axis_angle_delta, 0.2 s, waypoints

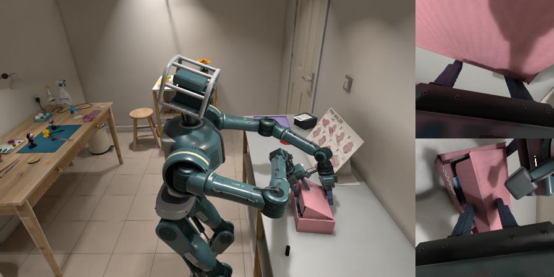R 509 8 123, 56 0 -83, 83 0 56, 43. L 638 33 63, 19 -26 -95, 7 97 -25, 80. Base. Camera 262 -968 935, -15 86 -49, 99 14 -5

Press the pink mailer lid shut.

right position: -0.3 -0.1 -0.9; rotation: -0.01 1.00 -0.05 9.6; gripper: 6.2
left position: 0.0 0.0 -0.1; rotation: 0.12 -0.29 0.95 0.3
base: 0.0 0.0 0.0
